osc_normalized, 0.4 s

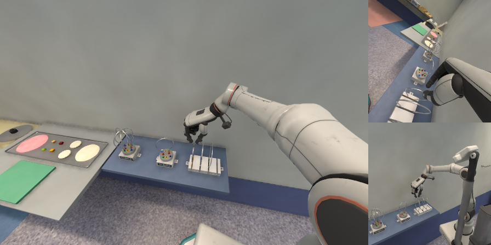R 444 317 216, 0 1 -100, -13 99 1, 0, tips 21 50 177, 23 82 178, 9 62 105, -14 57 94, -30 55 84. Base. Camera 20 191 691, 71 31 -63, 40 -92 0

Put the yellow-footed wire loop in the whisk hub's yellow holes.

[-0.001, 0.004, -0.042, -0.004, -0.001, -0.004, 0.99, 0.000, 0.000, 0.000, 0.000, 0.000, 0.000, 0.000, 0.000, 0.000, 0.000, 0.000, 0.000, 0.000, 0.000, 0.000, 0.000, 0.000, 0.000]
